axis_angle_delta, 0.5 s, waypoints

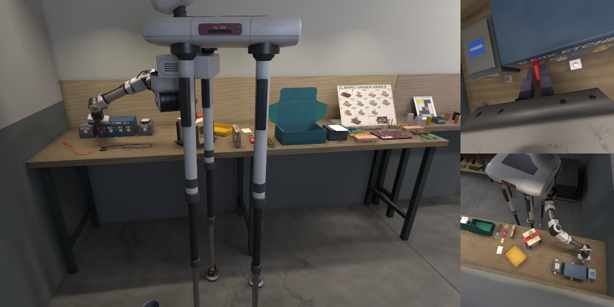R 837 -380 854, 28 -47 -83, -95 -27 -16, 13. Base. Camera -179 1101 1366, 13 -91 -38, -99 -14 0

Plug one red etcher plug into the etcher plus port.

position: -0.1 0.1 0.0; rotation: -0.62 -0.78 0.04 0.2; gripper: 2.9
base: 0.0 0.0 0.0
